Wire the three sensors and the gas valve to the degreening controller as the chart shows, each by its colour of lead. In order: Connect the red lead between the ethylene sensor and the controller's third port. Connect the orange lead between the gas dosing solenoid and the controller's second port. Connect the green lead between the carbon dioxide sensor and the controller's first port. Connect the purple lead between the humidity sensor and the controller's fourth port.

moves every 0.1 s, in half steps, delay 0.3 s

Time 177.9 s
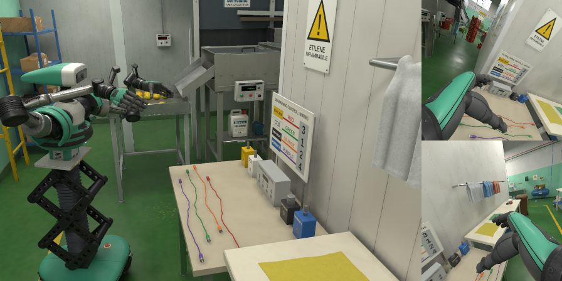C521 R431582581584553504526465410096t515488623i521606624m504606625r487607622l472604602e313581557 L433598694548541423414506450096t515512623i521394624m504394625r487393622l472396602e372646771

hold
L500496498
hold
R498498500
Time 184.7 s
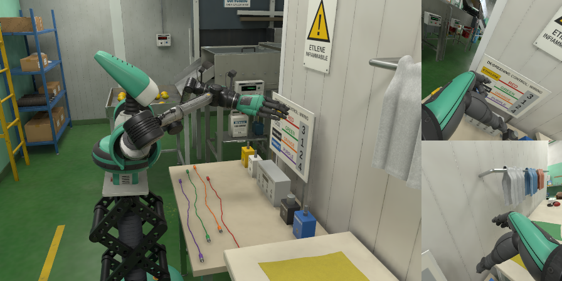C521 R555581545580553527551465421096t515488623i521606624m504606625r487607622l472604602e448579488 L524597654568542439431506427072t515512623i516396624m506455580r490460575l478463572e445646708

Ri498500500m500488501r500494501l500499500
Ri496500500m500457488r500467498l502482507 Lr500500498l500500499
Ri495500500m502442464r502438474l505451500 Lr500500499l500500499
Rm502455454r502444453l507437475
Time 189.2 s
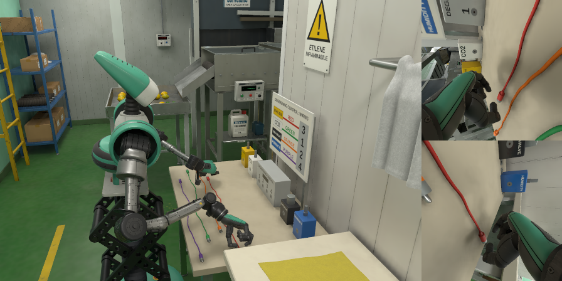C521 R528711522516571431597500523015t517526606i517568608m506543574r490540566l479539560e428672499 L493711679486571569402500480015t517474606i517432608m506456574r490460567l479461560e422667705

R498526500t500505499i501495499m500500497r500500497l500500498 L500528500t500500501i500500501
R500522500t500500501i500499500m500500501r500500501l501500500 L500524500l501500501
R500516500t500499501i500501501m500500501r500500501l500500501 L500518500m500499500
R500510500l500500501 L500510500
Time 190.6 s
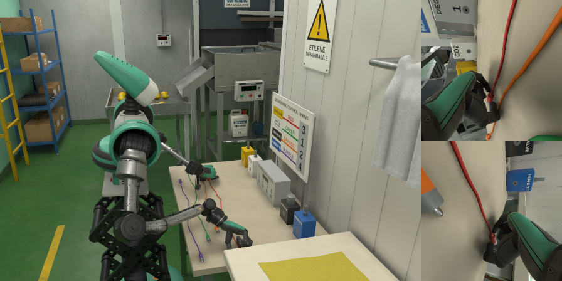C521 R527718522517571431597499522012t517528606i518566608m506543574r490540566l479539560e427673501 L493718680486571569402500480013t517473606i517433607m506456574r490460566l479461560e420669704

Ri501495500 Li501505500
Ri500495500 Li501505500
Rt500502500i500495500 Lt501498500i501505500
Rt500502498i500496498 Lt500498500i500505500
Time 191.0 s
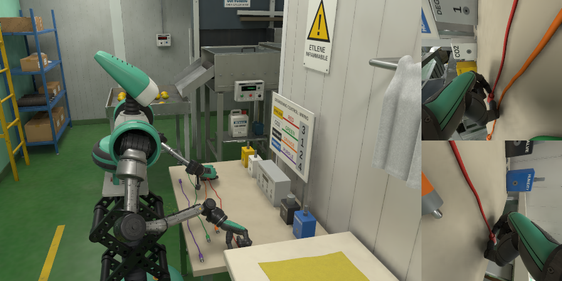C521 R527718522516571431597499522005t518532606i518561608m506543574r490540566l479539560e427673501 L494718679486571569402500480007t517468607i518438608m506456574r490460566l479461560e421669704

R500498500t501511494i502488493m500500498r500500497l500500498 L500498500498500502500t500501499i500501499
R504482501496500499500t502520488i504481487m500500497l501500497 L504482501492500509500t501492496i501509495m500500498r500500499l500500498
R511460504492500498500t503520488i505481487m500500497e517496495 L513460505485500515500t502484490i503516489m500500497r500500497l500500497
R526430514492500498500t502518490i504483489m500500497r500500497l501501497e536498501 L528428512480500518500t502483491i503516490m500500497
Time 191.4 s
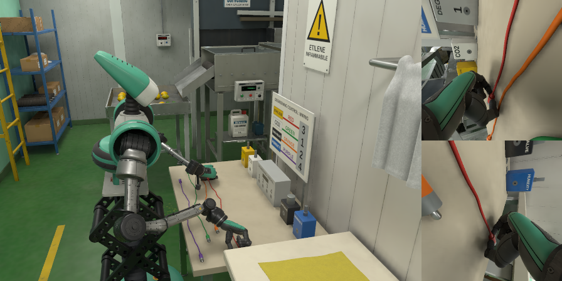C521 R527718522516571431597499522003t518533606i518559608m506543574r490540566l479539559e427673501 L494718679486571569402500480004t517468607i518441609m506456574r490460566l479461560e421669704

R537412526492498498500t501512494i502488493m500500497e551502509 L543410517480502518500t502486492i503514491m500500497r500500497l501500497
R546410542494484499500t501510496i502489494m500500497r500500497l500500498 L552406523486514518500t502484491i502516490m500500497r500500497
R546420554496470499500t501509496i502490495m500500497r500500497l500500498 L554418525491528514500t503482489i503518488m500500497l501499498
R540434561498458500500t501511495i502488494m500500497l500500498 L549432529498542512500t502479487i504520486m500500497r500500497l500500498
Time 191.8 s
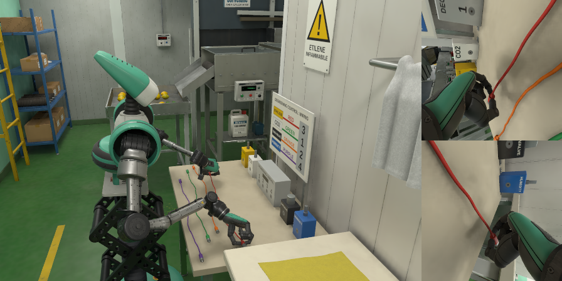C521 R532705525518567428597499523001t518535605i518558607m506543569r490540562l479540556e433673501 L498706681478577560403487482003t518466606i520441608m506456571r491460563l479461557e424664707

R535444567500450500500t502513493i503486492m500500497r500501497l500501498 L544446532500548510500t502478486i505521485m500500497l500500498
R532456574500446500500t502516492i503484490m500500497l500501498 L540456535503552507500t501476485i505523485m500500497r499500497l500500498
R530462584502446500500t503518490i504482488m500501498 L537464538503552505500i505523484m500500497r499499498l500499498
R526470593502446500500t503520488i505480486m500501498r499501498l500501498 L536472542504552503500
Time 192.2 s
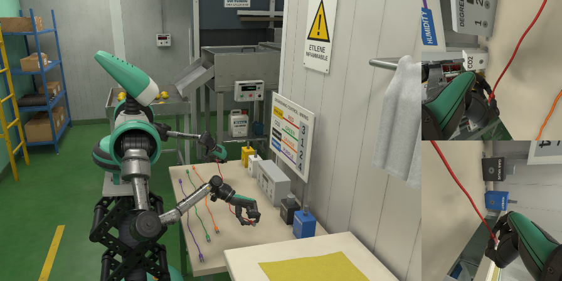C521 R541691537536565434588500548001t517534605i518558608m506543566r491540559l479540553e441671500 L509691686487577563403477508003t519467606i519441608m506456567r491460559l479461554e427656712

R522476603502446500500t503522487i504479484m500501499 L533480546504552503500t502476484m500499498r500499499l500499499
R518486610504446501500m500501499r499501499 L531486549504554501500
R517492616504446501500r500502499 L526492550504554501500
R514500619504446503500 L524502554502554498500m500500499r500499499l500499499
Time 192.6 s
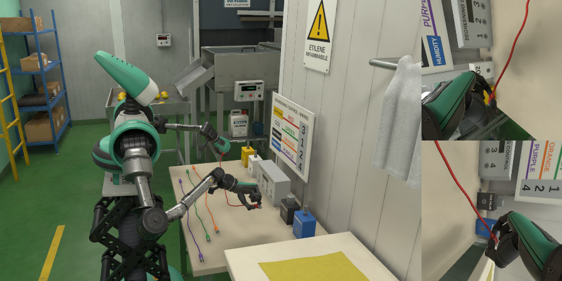C521 R547684557558565451564500577001t517535605i518557608m506544563r490542556l478542551e449667499 L517685695509575566413474542003t518467607i518442609m506456564r490460558l479459552e422648719

R511506623504448503500 L521508555500552498500
R507512624504448503500 L519516557501552496500
R505518624504446503500 L517522555499552496500r499498499
R506526618503446505500 L515530554499552496500
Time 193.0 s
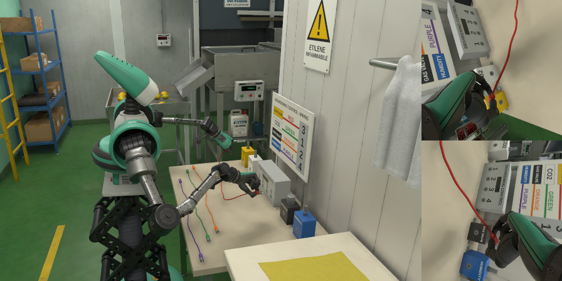C521 R550684581571566476532500595001t517535605i519558608m506545563r490543555l478542551e459667505 L523684705534573559435472571003t518467607i518442609m506455563r490459557l478458551e415641723

R507532612503450505500 L516532552499550496500
R510536602503458505500 L517538546497544495500
R510540592501466504500 L519540539495534495500
R511540574502478502500 L518540530495522495500t501478485i505521484
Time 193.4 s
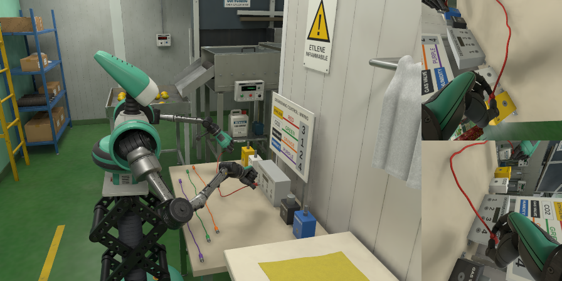C521 R551688607573568502497500600001t517535605i519558608m506545563r490543555l478542551e470666515 L527689715555572543463474589003t518467607i518442609m506455563r490457556l478458551e412639725

R511538555502488502500 L516536522495514495500t501482489i504518488m500499499r500499499l500500499
R511530537 L514528513497506495500t500486492i503514491m500499498l500499498
R510522522502498502500 L511522508499502496500t500489493i503512493m500499499l500500499
R504512509t504519489i504480486 L507510506
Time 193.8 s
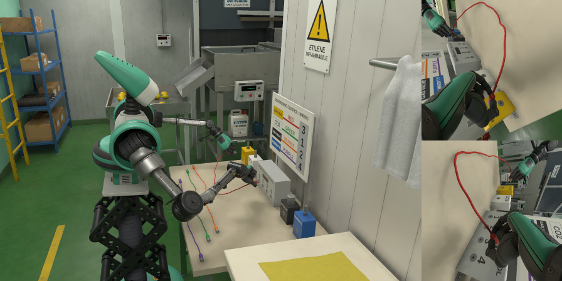C521 R553696623570570514480500598001t517535605i519558608m506545563r490543555l478542551e476666526 L532697721564571530479479595003t518467607i518442609m506455562r490457556l478458551e417644722

R502504502t504515492i504484489m500501499 Lm500500501
Rt503511495i502487492m500501498r499501499l500501499
Rt502508497i502490494m500500499 L498500498
hold
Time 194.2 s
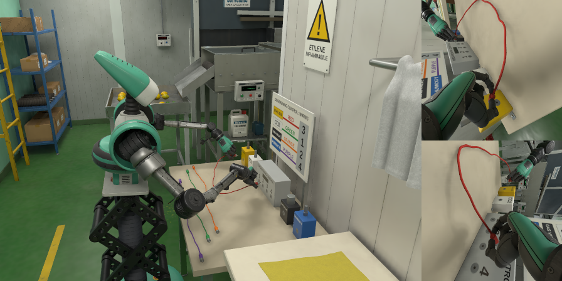C521 R554699626570570515479499598001t517535605i519558608m506545563r490543555l478542551e477667529 L533700723566570529479480596002t516465605i525443608m506454561r490456555l478458550e418646721

Ri499489493l500500501 Lt503491496m500501501r500500501l501500501
Rt502509496m500500501r500499501
hold
R500506500 L502504500
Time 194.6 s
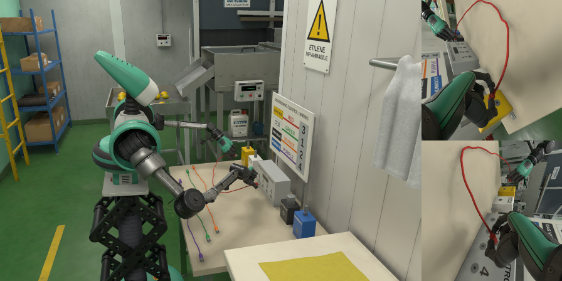C521 R554699626570570515479499598002t518534606i518558608m506545561r489544555l478543550e477667529 L533700723566570529479480596001t516465605i525443608m506454562r490456555l478458550e418646721

R502518500500500502500 L504512499498500498500t504491496i496512492
R506530501499498506500 L507522497499498496500e503506496
R510536502498498508500 L508528500502494492500
R512536502498498510500 L510528500502494490500t504489494i501512492
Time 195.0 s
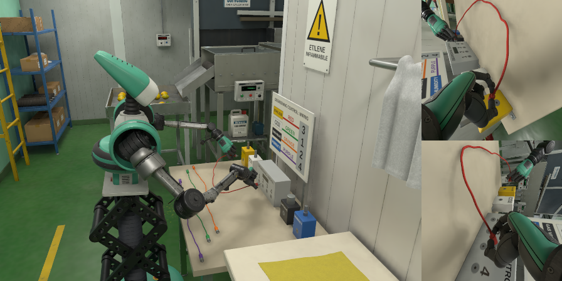C521 R555701626569571515479499598002t518534606i518558608m506545562r489543556l477542551e477667529 L534701722566569529479480596001t516465606i524443609m506455563r490456556l478458551e419647720

R512530502496496511500 L513526499500494488500
R514522501496496509500 L515520499500494490500
R518514504499498506500 L516514499501496494500
R518510504 L518506502
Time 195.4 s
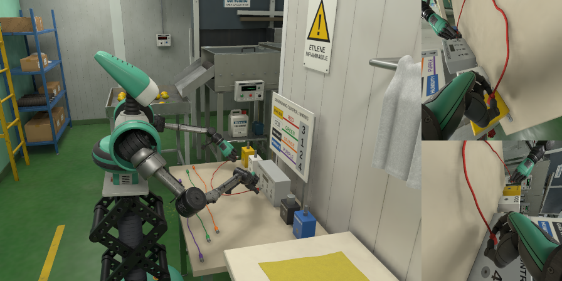C521 R557708626564575515477500597002t519534606i518558608m506545562r489543556l477542551e479667533 L536707723569565532474481595003t520467607i519442608m506455563r490456556l478458551e419650719

R516504503 L516502501
R510500500 L510500502
hold
R500498500
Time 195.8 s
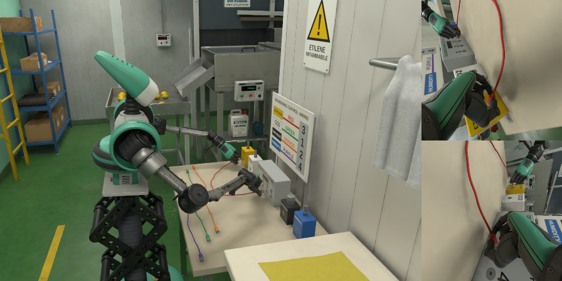C521 R560711627562577515476500597002t519534606i518558608m506545562r489543556l477542551e481665537 L540709723570563533472482594003t520467607i519442608m506455563r490456556l478458551e422652717

hold
Lt499489495
R502500502 L502500500499502506500
R504498503500498500500 L502502502497510516500
R504498503 L504500501494514519500
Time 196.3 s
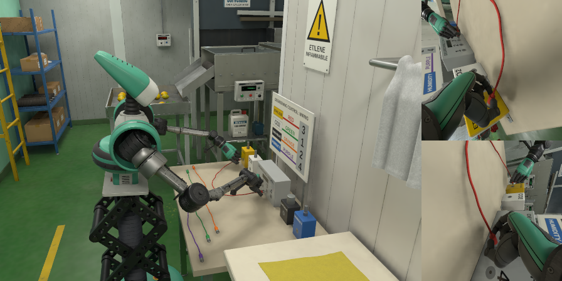C521 R561711627562577515476500597002t519534606i518558608m506545562r489543556l477542551e481665537 L540709723570563533472482594003t520467607i519443608m506455563r490456556l478458551e423652716

R504498501 L502500498495510513500
R504500501 L504500499
R506498501 L504500501
R508498502 L507498504
